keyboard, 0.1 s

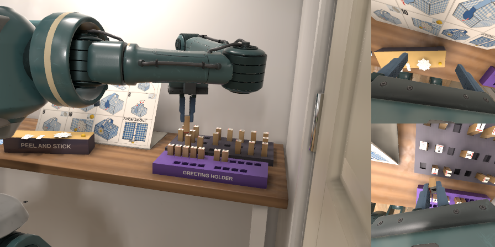R 10 235 936, 0 100 1, 99 0 15, 15. L -321 205 988, 0 100 -1, 97 0 -24, 110. Base. Camera 353, 1 26 97, 100 -3 0

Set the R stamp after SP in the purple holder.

R> d19 s18 q10 x15
